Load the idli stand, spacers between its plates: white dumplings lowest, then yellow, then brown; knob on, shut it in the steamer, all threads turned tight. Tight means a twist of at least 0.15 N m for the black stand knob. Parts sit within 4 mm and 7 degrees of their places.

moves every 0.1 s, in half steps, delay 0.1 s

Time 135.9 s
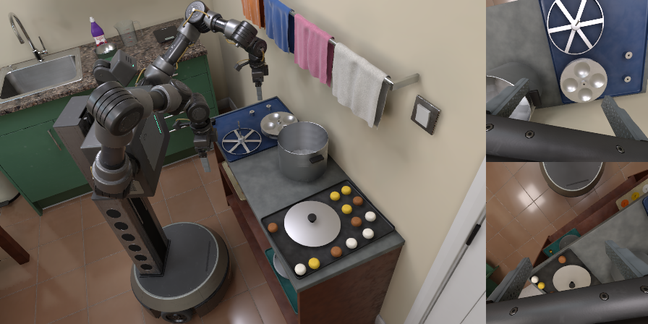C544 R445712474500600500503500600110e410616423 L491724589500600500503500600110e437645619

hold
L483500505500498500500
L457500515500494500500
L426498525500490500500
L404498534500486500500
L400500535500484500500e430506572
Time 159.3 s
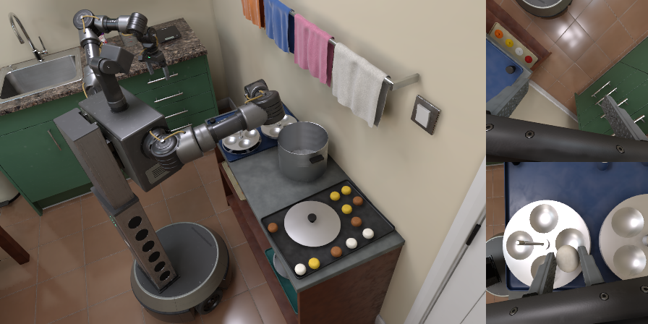C544 R475775594477591534583500556034e498690512 L366724648500600500420500561110e305649646

R495532518
R499516504
R500502500501500502500
hold
R499500502500500500500
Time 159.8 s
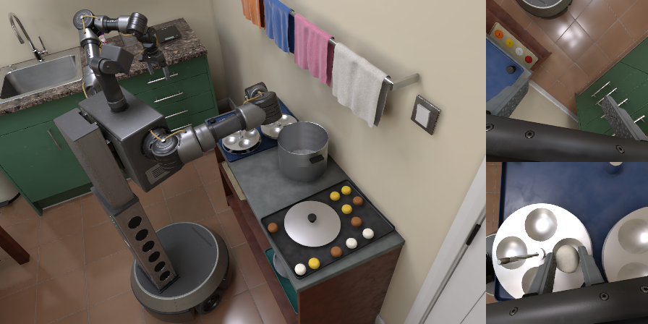C544 R474779596475591534581500559034e497693515 L366724648500600500420500561110e305649646

hold
R500508500
R499524498
R498536499
R498534501
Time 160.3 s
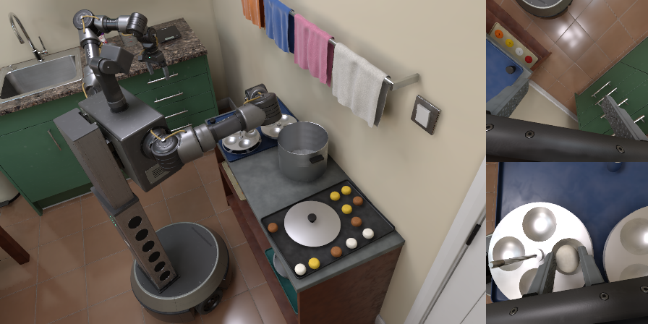C544 R474783597475591534581500559034e497694515 L366724648500600500420500561110e304649646

R500524500
hold
hold
hold
R500500500500500500512
hold
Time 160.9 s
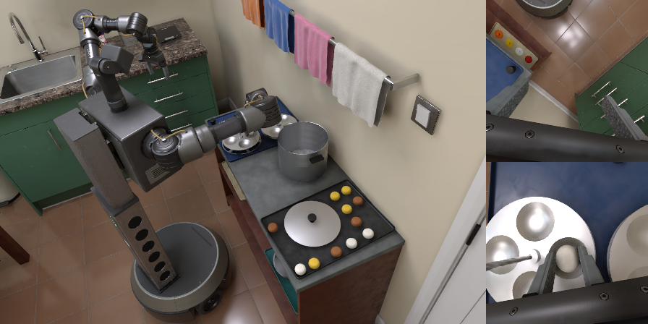C544 R474787597475591534581500559034e497698516 L366724648500600500420500561110e304649646

hold
hold
R500484500
R501456498
R512430484500508500500
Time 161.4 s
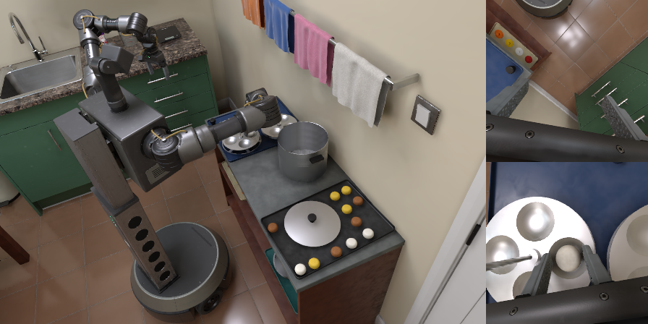C544 R474786597475591534581500559046e497697516 L366724648500600500420500561110e304649646

R526418463500520500500
R542416439500532500500
R554414423500540500500
R558416415500544500500e518446396
R561414412500546500500
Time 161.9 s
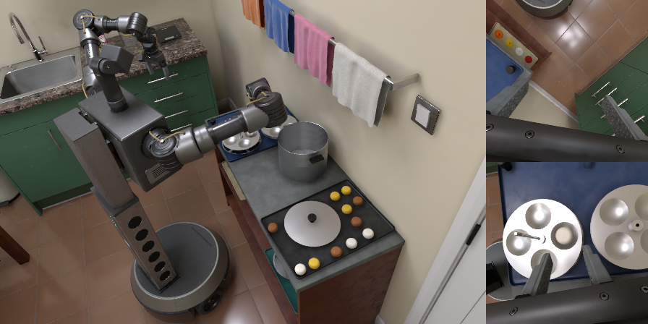C544 R482766585483591539591500541046e502685499 L366724648500600500420500561110e304649646

R562420410498548501500
R564430407498550501500
R570448401498552501500
R575470396500554500500e493490395
R577486389500558500500e490498399
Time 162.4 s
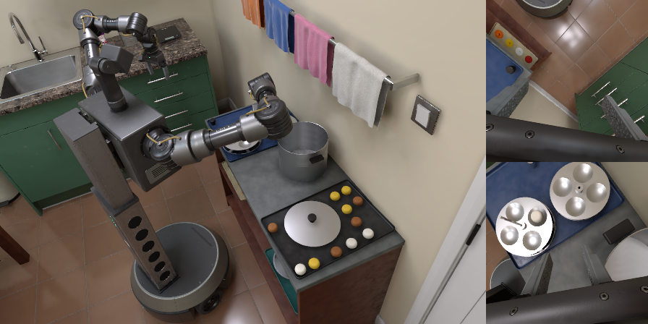C544 R498746561502591542600500497046e503675471 L366724648500600500420500561110e304648646

R577496389498558501500
R577500391498558501500
R579502390498560501500
R579500388500560500500
R579500388499558498500e480516435
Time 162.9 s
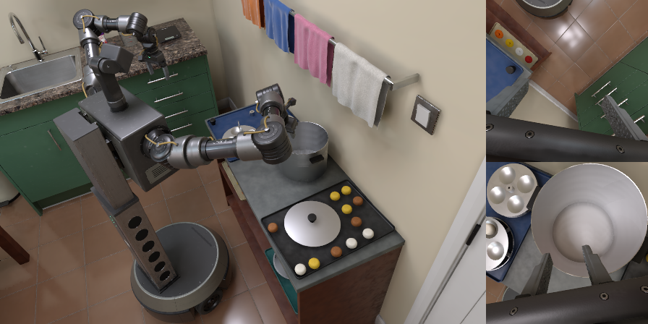C544 R519744532522591536584500446046e500678447 L366724648500600500420500561110e305648647

R579506388498558499500e481514445
R577514391498560501500e485518457
R576526393498558501500e488526462
R574538394498556499500e491528471
R575548396498556499500e490522474
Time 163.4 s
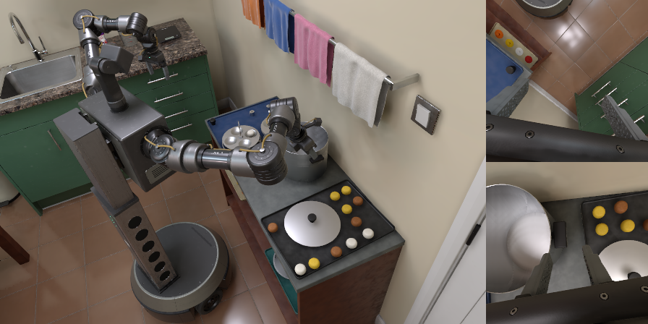C544 R539747503537591520546501411046e496684432 L366724648500600500420500561110e304648646

R573554396499556498500
R572554399499554498500
R573556396498554501500
R573556398498554501500
R574556400499554498500
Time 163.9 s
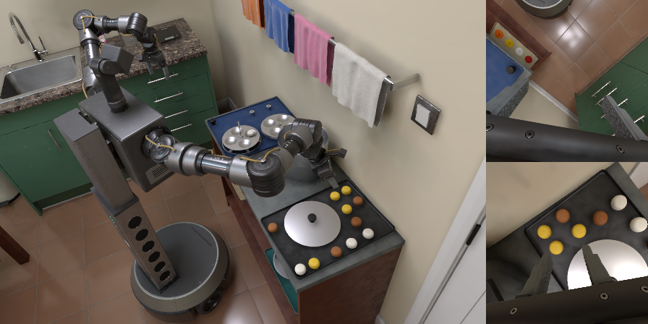C544 R558761476542591499497500400046e494690428 L366724648500600500420500561110e304649646

R572554401499554498500
R572554399498554499500e525512549
R568550406498550499500e529512562
R561544419499542498500e531528566
R546540440499532498500e525540561
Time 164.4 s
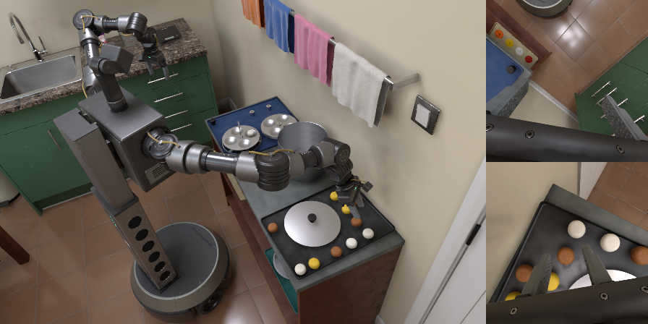C544 R578776447535591478447500415046e501696441 L366724648500600500420500561110e304648646

R529538464499520498500
R514528485
R505512496499502498500
hold
hold
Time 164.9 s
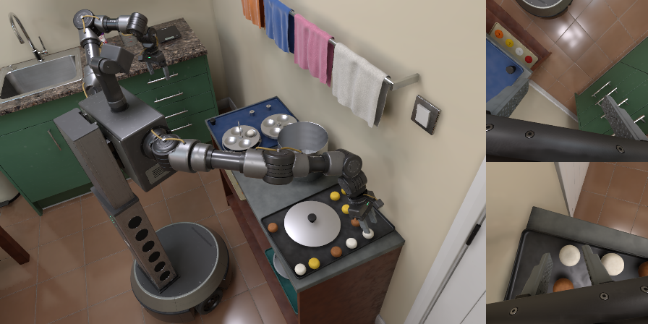C544 R583783440533591474437500422046e503701448 L366724648500600500420500561110e304648646

R500500500
R500506500
R500526500
R500548500
R500554500
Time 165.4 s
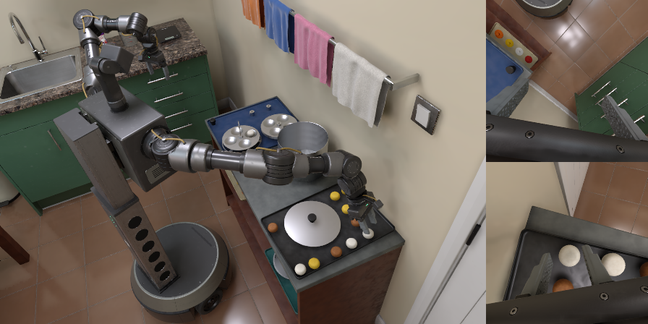C544 R583785440533591474437501422046e503702448 L366724648500600500420500561110e305648646

R501546502
R500526500
hold
hold
hold
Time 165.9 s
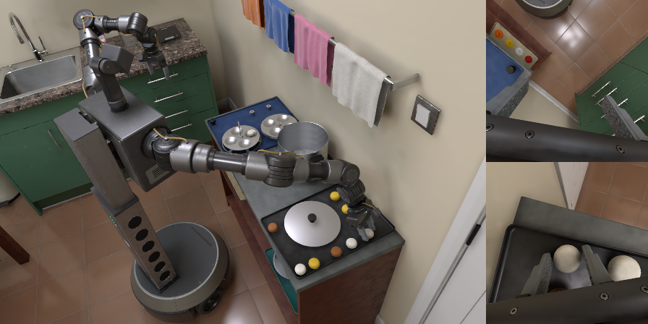C544 R583794440533591474437500422046e504708451 L366724648500600500420500561110e305648646

hold
R500500500500500500487
hold
hold
hold
R501486502
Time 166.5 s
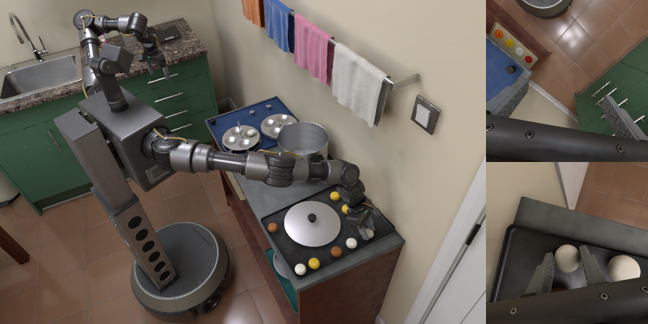C544 R583794440533591474437500422037e503708451 L366724648500600500420500561110e305648646

R499462502
R484446517500496500500
R462440539500488500500
R443440561500482500500
R430442574498478501500
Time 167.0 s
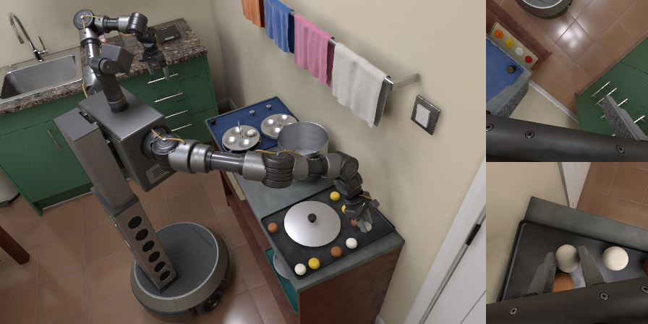C544 R579785445534591475440501420034e502701443 L366724648500600500420500561110e305648646

R423442584501476502500
R420442587501476502500
R421442589500476500500e492472488
R420442587500476500500e499464502
R418442588501474502500e503454516
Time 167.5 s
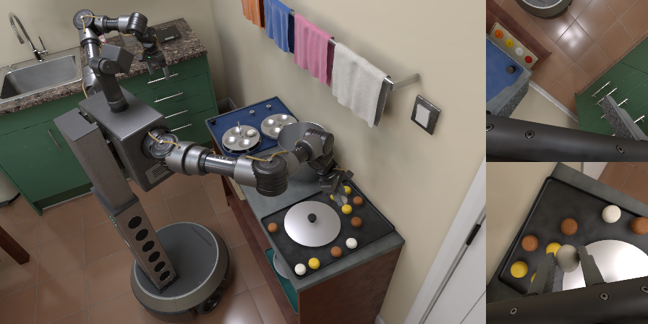C544 R560769466539590482458501409034e497693432 L366724648500600500420500561110e305648646

R418444588499474502500e503442524
R419444590499476502500e505432536
R418442588499476502500e503426543
R418444588501476502500e501426550
R417450590501474502500e496418562
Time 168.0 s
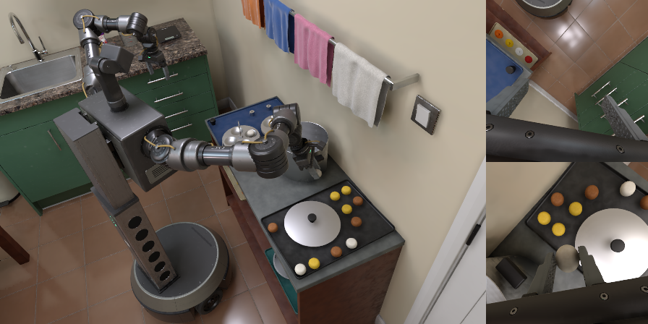C544 R537752491543590492482500402034e497674441 L366724648500600500420500561110e305648647

R415460593499474502500e496422570
R412472596499474502500e495428581
R411484598499474502500e493432592
R410496596501472502500e490444599
R410502596501472502500e490458603
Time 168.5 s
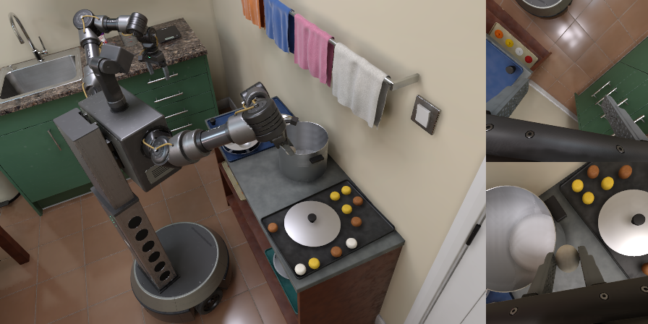C544 R517744513543590501503500400034e496659458 L366724648500600500420500561110e305648646

R409504599501472502500e488466610
R409510599499472502500e483476616
R409516599499472502500e480484619
R412524596501474502500e476496620
R412532596501474502500e472506621
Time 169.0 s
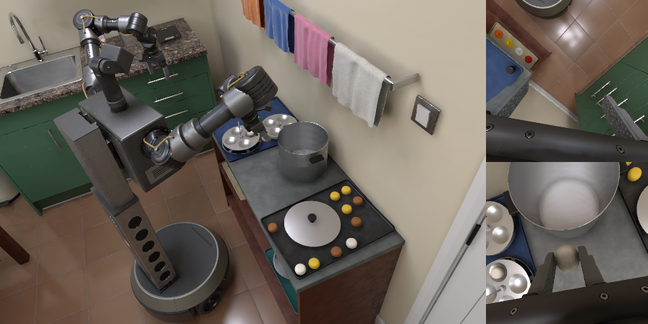C544 R493746538541590511528499404034e492650488 L366724648500600500420500561110e305648646

R413538593501474502500e466516621
R415538593501472502500e462522614
R415538593502472499500e458526609
R415540591502474499500e452534604
R418548588500476500500e451542599
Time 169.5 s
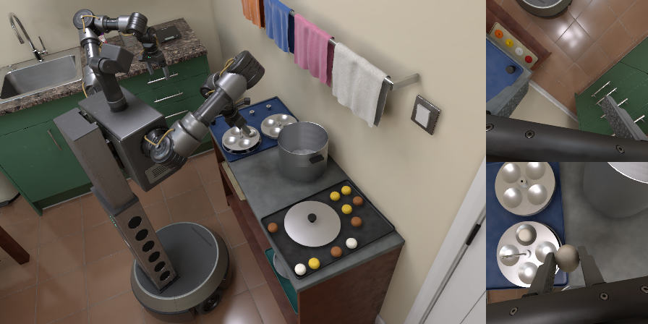C544 R471755563537591521551500414034e482654519 L366724648500600500420500561110e305648647

R425560582501476502500e454556589
R436570570501478502500e463570578
R450572555502484499500e479578561
R467564537502488499500e484572545
R481554520e492552528
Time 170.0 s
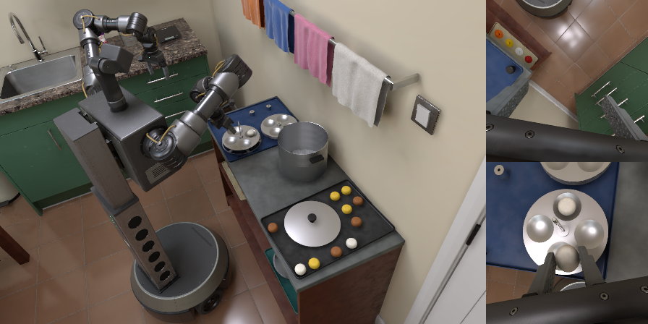C544 R452771583532591528566500425034e471670542 L366724648500600500420500561110e305648646

R492534509
hold
R500502500
R502500499500498500500
hold
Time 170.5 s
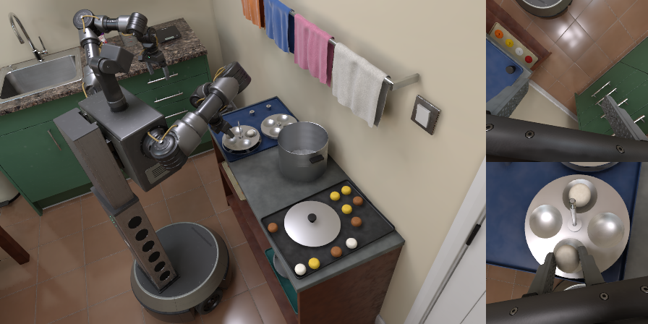C544 R449779586531591529568500427034e470678546 L366724648500600500420500561110e305648647

hold
hold
R500516500
R502532499
R502536499
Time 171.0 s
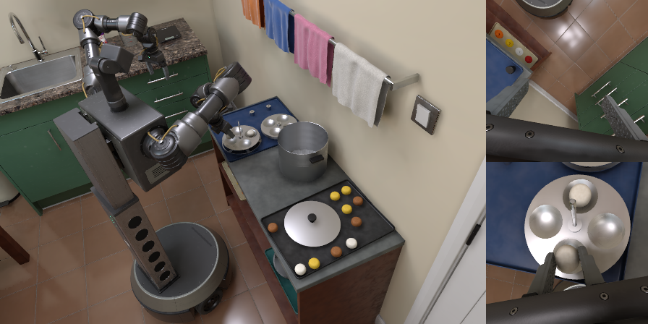C544 R450781586531591529569500428034e470679546 L366724648500600500420500561110e305648647

R502530499
R500518500
hold
hold
hold
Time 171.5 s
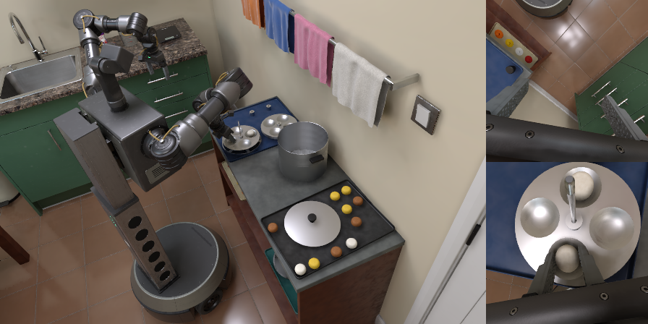C544 R450787586531591529569500428034e471684547 L366724648500600500420500561110e305648647

R500498500500500500512
hold
hold
hold
R500496500
R502470499
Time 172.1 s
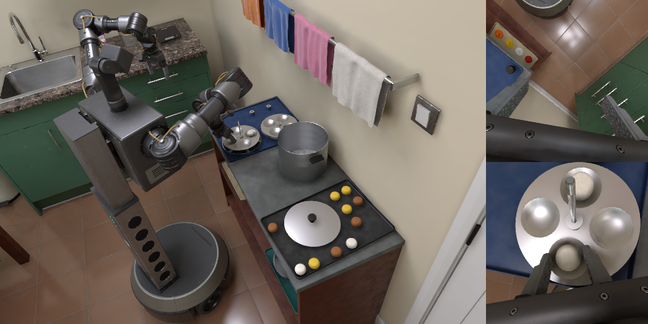C544 R450787586531591529569500428046e470684547 L366724648500600500420500561110e305648647

R505438496500502500500
R521410485501506502500
R538398474499512502500e521410445
R561400460499518502500
R577414449499524502500
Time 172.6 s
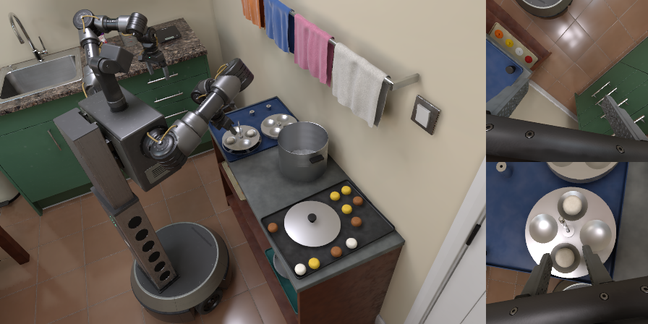C544 R454770584531591528566500425046e473670540 L366724648500600499420500561110e305648647

R592436438497530503500
R600456430497532503500
R603470425497532503500e549478406
R601474421497534503500e542482406
R598474418497534503500e539488402
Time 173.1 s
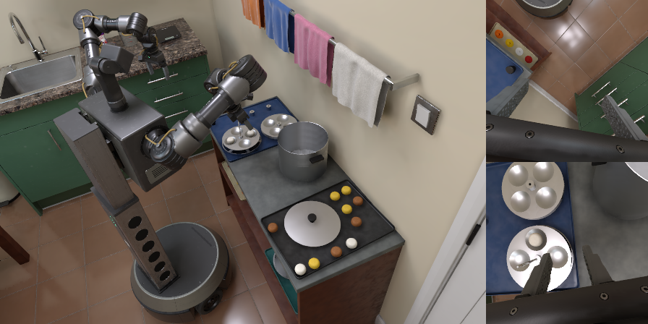C544 R480753565535592516542500409046e488657511 L366724648500600500420500561110e304648647

R597476414499534502500e536494399
R595476413499534504500e530498399
R592476411499536504500e524500401
R588480406499536504500e518504407
R586484405499534502500
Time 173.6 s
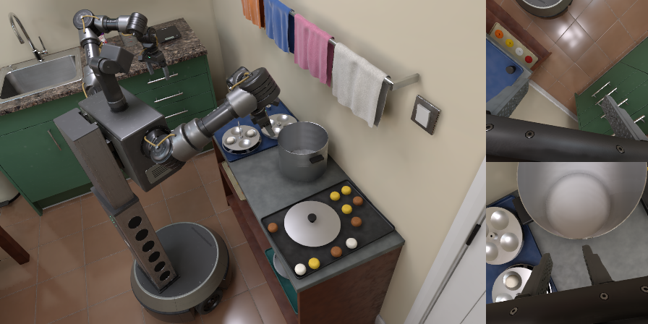C544 R503748545534594506514501401046e495656489 L366724648500600500420500561110e304649646

R583488403499536502500
R582494398499536504500
R579498396499536504500
R576504393499536504500e502522424
R572510392501534502500e499524429
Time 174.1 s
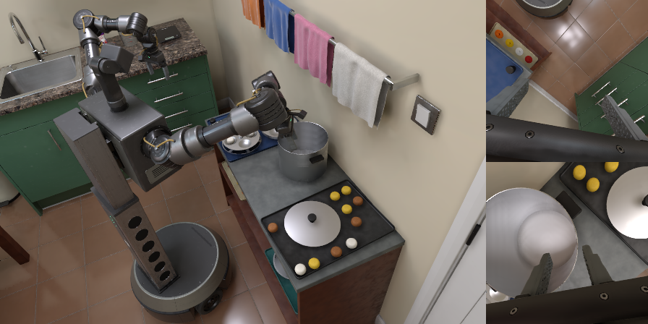C544 R525745518530595495482500402046e498661465 L366724648500600500420500561110e304648647

R568516394501534502500e499528435
R563530393501534502500e501536443
R562544393501534502500e501540448
R557552393501532502500e500542452
R553554394501532502500e500542458
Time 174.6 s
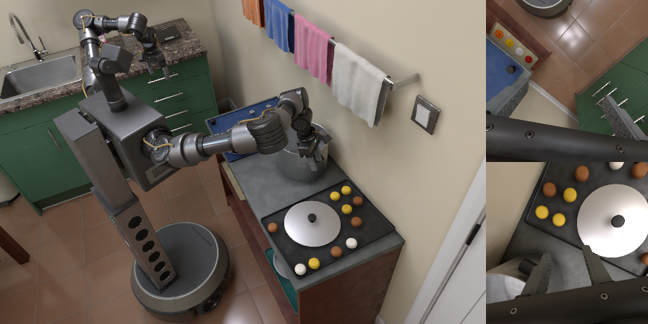C544 R543752490524596487452500412046e498670448 L366724648500600500420500561110e304648647

R549554393502532501500e499540463
R546554392502532501500e498542465
R544554390502530501500e501552470
R542554391502530501500e503558476
R540554392502530501500e504554486
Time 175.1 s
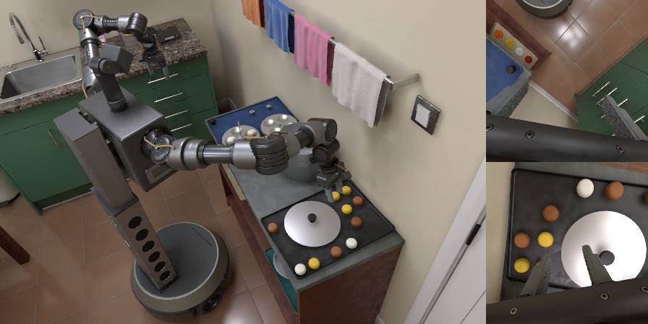C544 R556766461516597483429500430046e498681439 L366724648500600500420500561110e304648646

R536552393502530501500e505550494
R532546405502526499500
R524540420500522500500
R516536451500514500500
R509532476
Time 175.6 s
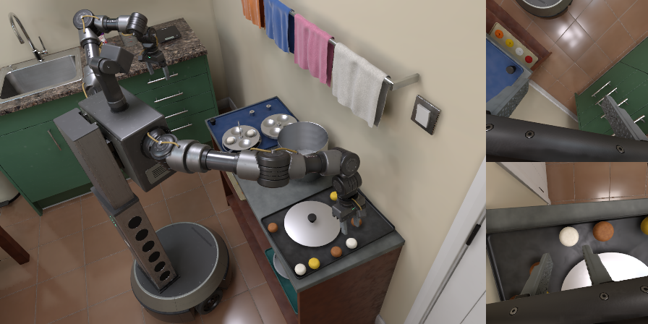C544 R564779435510598482413500450046e500693438 L366724648500600500420500561110e304648646

R504520493499502498500
hold
R500500500
hold
R501504502
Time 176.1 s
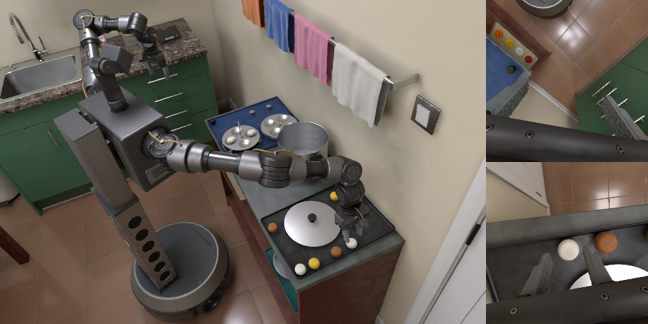C544 R565783431510598481412500453046e500696440 L366724648500600500420500561110e305648646

R501526502e503522503
R500548500e504536507
R499554496e502536508
R500544500e505526509
R500524500e504516505
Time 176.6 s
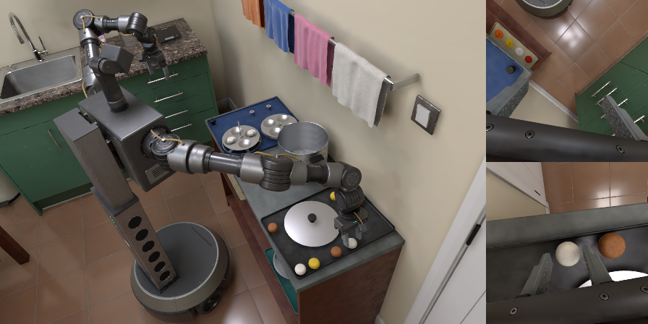C544 R565792431510598481412500452046e501702441 L366724648500600500420500561110e304648646

hold
hold
hold
R500500500500500500487
hold
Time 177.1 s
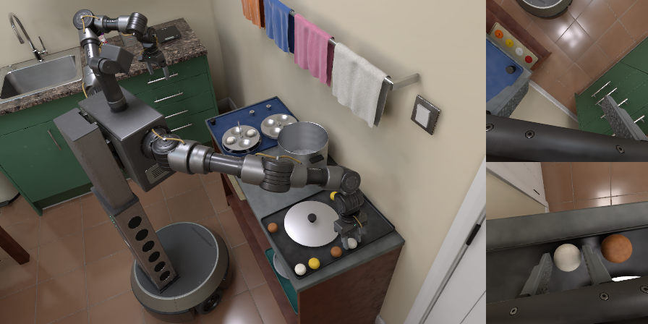C544 R565795431510598481412500453046e501704442 L366724648500600500420500561110e305648646

hold
hold
R498496501
R499474502
R497450509500498500500
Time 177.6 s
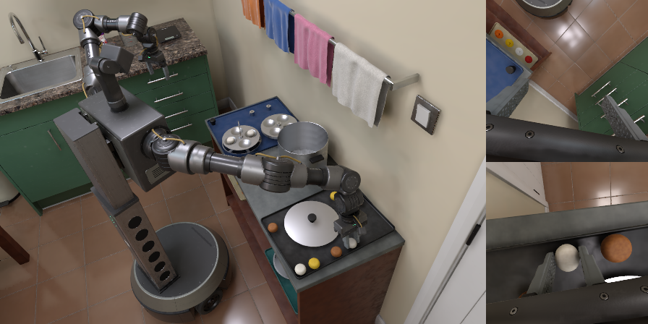C544 R565794431510598481412500453035e501704442 L366724648500600500420500561110e305648646

R486440536500494500500
R472438567500492500500
R463436591500488500500
R456436603501486502500
R453436606501486502500
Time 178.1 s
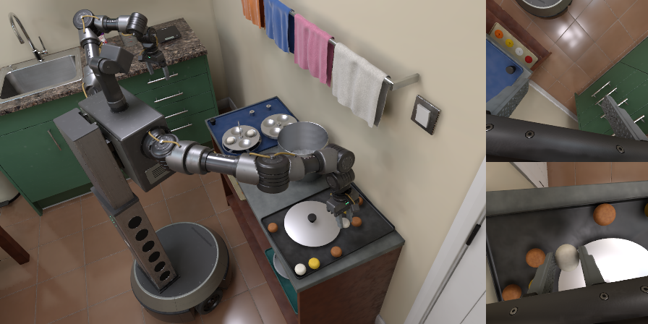C544 R559778447512598482416500446034e499695436 L366724648500600500420500561110e305648646

R452436611501484502500e504454520
R452436609500484500500e506434534
R449436606500486500500e504426541
R446436604501486502500e501428546
R445436607501486502500e502432556
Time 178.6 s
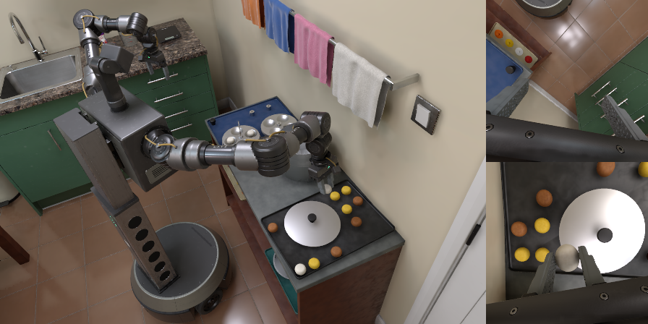C544 R546761475515598484424501435034e499682440 L366724648500600500420500561110e305648647

R443438607501484502500e500434563
R441442608501484502500e496432570
R440454610499484502500e494436577
R435464616501484502500e495446585
R431480617501484502500e490450591
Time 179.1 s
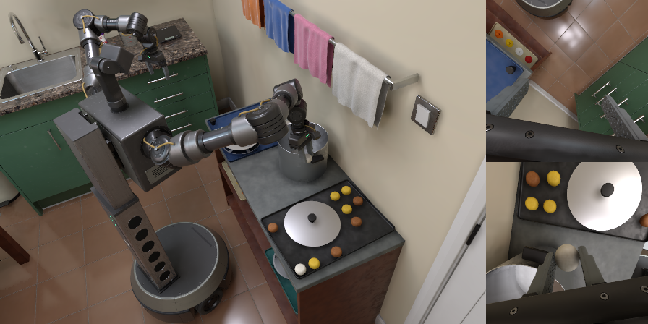C544 R531747503517598486434500425034e498665457 L366724648500600500420500561110e305648646

R431492615501484502500e487458596
R430498613501482502500e488472598
R428502614501482502500e486482598
R426502613501482502500e482486600
R423502611501482502500
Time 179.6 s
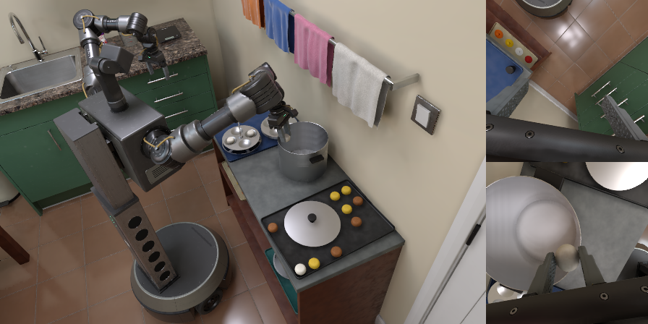C544 R513745533518598489447500415034e495655482 L366724648500600500420500561110e305648646

R424502609500482500500
R423506609500482500500
R420510608502484501500e460502602
R419516606502484501500e455506599
R418518602500482500500e451512599
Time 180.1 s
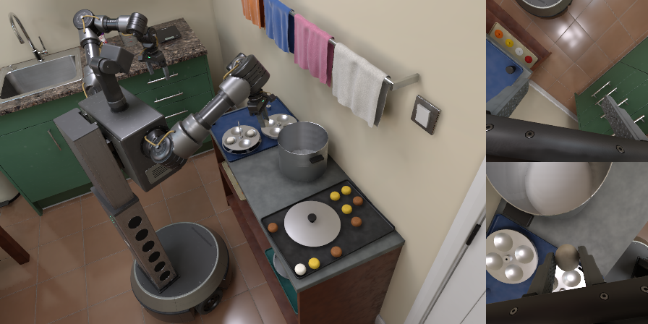C544 R492747562519598492461500408034e487654509 L366724648500600500420500561110e305648646

R416520603500482500500e444516599
R416520601500484500500e437518595
R417522598502484499500e433522589
R417528597502484499500e428530587
R419538590500484500500e428538580
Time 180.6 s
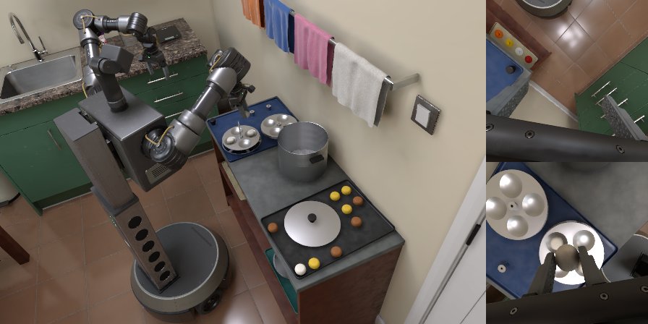C544 R470752589520598495476500403034e471659536 L366724648500600500420500561110e305648646

R434556572501486502500e441548568
R455574551502490501500e464562553
R478586525502496499500e490570535
R492590509
R500574500
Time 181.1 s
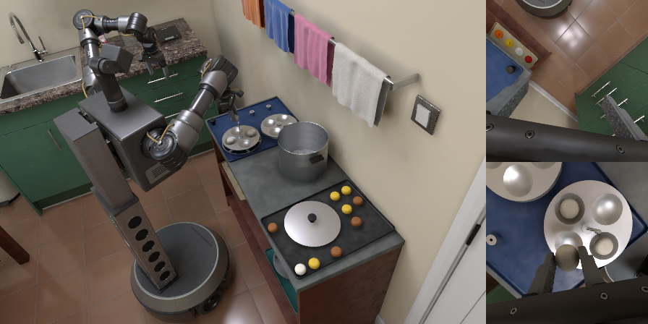C544 R457770603520598496484500401034e458673552 L366724648500600500420500561110e305648646

R502554499
R502528499
hold
hold
R499498498
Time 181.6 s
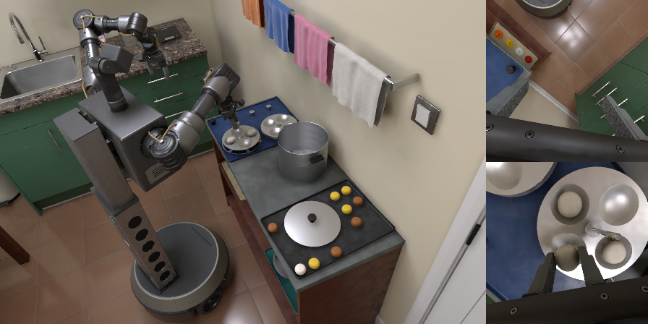C544 R457780603521598497484500401034e459682555 L366724648500600500420500561110e305648647

R499502498
R499516498
R499530498
R500534500
R500530500
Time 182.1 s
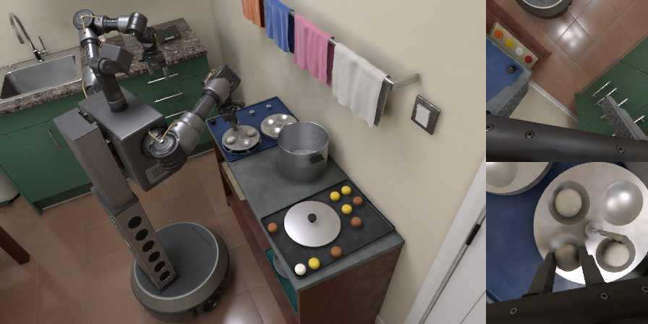C544 R457784603520598497484500401034e459684555 L366724648500600500420500561110e305648647

R500518500
hold
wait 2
R500498500500500500512
hold
hold
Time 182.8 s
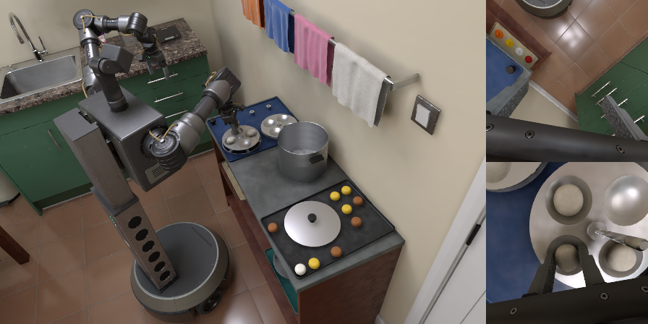C544 R457787603521598497484500401034e459687556 L366724648500600500420500561110e305648647

R499500498
hold
hold
R502482499
R502448499
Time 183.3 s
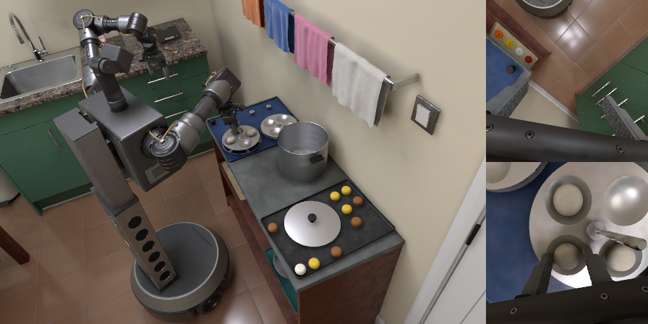C544 R457787603520598497484500401046e459687556 L366724648500600500420500561110e305648647

R501412498
R501384491
R508382472
R519398444501500502500e532406440
R529424412e551414420
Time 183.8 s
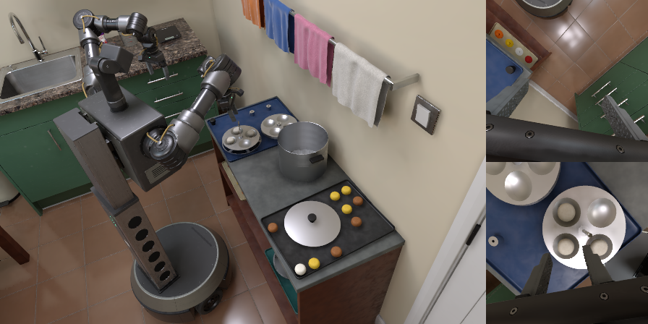C544 R458762599521598497484501401046e461671550 L366724648500600499420500561110e305648647

R538448386499500504500e569434404
R543466372
R543474368499500504500
R539480375499500504500
R536484386499500504500
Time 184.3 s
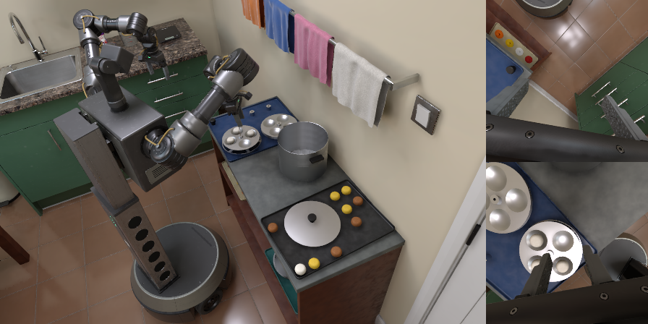C544 R468750569518598498484501401046e479655524 L366724648500600499420500561110e304648646

R530492407e538488413
R523502430499500502500
R512506459
R505504482
R501502496498500501500
